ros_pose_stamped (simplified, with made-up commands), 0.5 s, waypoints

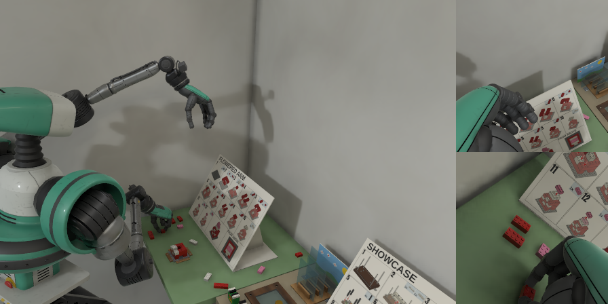R 511 -9 14, 2 1 -100, 88 -48 1, 3, tips 15 34 123, 16 60 125, 6 44 64, -10 41 58, -22 40 52. L 509 -197 500, -27 -22 -94, -82 57 10, 45, tips 15 -17 124, 21 -77 125, 4 -77 125, -13 -77 122, -28 -80 109. Base. Camera -427 -862 878, 79 47 -38, 52 -85 3
right_pose: {position: {x: 0.5111, y: -0.0086, z: 0.0140}, orientation: {x: -0.861, y: -0.509, z: -0.012, w: 0.002}}
right_gripper: {position: 0.0031}
right_thumb: {thumb_x: 0.0151, thumb_y: 0.0336, thumb_z: 0.1233}
right_index: {index_x: 0.0158, index_y: 0.0597, index_z: 0.1245}
right_middle: {middle_x: 0.0064, middle_y: 0.0437, middle_z: 0.0645}
right_ring: {ring_x: -0.0099, ring_y: 0.0409, ring_z: 0.0576}
right_little: {little_x: -0.0215, little_y: 0.0403, little_z: 0.0520}
left_pose: {position: {x: 0.5092, y: -0.1971, z: 0.4996}, orientation: {x: 0.464, y: -0.868, z: 0.034, w: 0.176}}
left_gripper: {position: 0.0449}
left_thumb: {thumb_x: 0.0152, thumb_y: -0.0171, thumb_z: 0.1243}
left_index: {index_x: 0.0208, index_y: -0.0771, index_z: 0.1249}
left_middle: {middle_x: 0.0037, middle_y: -0.0768, middle_z: 0.1250}
left_ring: {ring_x: -0.0129, ring_y: -0.0774, ring_z: 0.1217}
left_little: {little_x: -0.0279, little_y: -0.0796, little_z: 0.1094}
base: {forward: 0.0000, left: 0.0000, turn_left: 0.000}

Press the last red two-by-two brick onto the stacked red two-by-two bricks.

right_pose: {position: {x: 0.4969, y: -0.0452, z: 0.0530}, orientation: {x: -0.859, y: -0.512, z: -0.012, w: -0.002}}
right_gripper: {position: 0.0000}
right_thumb: {thumb_x: 0.0164, thumb_y: 0.0418, thumb_z: 0.1203}
right_index: {index_x: 0.0167, index_y: 0.0510, index_z: 0.1217}
right_middle: {middle_x: 0.0064, middle_y: 0.0447, middle_z: 0.0627}
right_ring: {ring_x: -0.0098, ring_y: 0.0425, ring_z: 0.0560}
right_little: {little_x: -0.0216, little_y: 0.0416, little_z: 0.0507}
left_pose: {position: {x: 0.5092, y: -0.1970, z: 0.4999}, orientation: {x: 0.464, y: -0.868, z: 0.034, w: 0.176}}
left_gripper: {position: 0.0451}
left_thumb: {thumb_x: 0.0158, thumb_y: -0.0177, thumb_z: 0.1237}
left_index: {index_x: 0.0208, index_y: -0.0776, index_z: 0.1248}
left_middle: {middle_x: 0.0037, middle_y: -0.0767, middle_z: 0.1249}
left_little: {little_x: -0.0280, little_y: -0.0793, little_z: 0.1093}
base: {forward: -0.0001, left: 0.0000, turn_left: 0.000}
